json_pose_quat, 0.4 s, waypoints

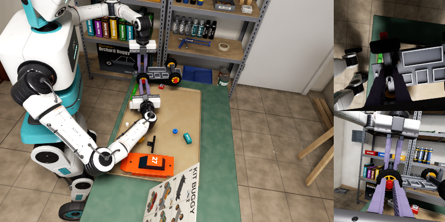R 429 81 144, 0 100 1, 100 0 0, 17. L 429 175 153, 0 0 -100, 100 0 0, 17. Base. Camera 334 -836 901, 17 67 -72, 98 -15 9
{"right": {"position": [0.429, 0.081, 0.144], "rotation": [0.504, -0.497, -0.499, -0.501], "gripper": 0.017}, "left": {"position": [0.429, 0.175, 0.153], "rotation": [0.001, -0.707, -0.707, -0.001], "gripper": 0.017}, "base": [0.000, 0.000, 0.000]}

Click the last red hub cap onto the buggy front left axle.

{"right": {"position": [0.430, 0.079, 0.143], "rotation": [0.501, -0.499, -0.498, -0.502], "gripper": 0.027}, "left": {"position": [0.429, 0.177, 0.155], "rotation": [0.000, -0.706, -0.708, -0.005], "gripper": 0.000}}
